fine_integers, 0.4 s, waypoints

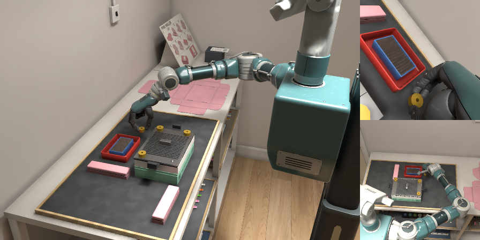R 628 -165 68, 0 0 -100, 86 51 0, 18, tips 15 31 124, 23 63 125, 6 63 125, -10 42 56, -22 42 51. Base. Camera 20 855 743, 35 -81 -48, -91 -41 2
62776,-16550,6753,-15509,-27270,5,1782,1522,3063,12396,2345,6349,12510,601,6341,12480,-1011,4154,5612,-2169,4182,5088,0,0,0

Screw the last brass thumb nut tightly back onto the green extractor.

58907,-12803,11753,-8127,-30306,0,381,1644,4642,11891,2289,5625,12340,586,5680,12206,-1022,4264,5558,-2101,4105,5136,17,3,0
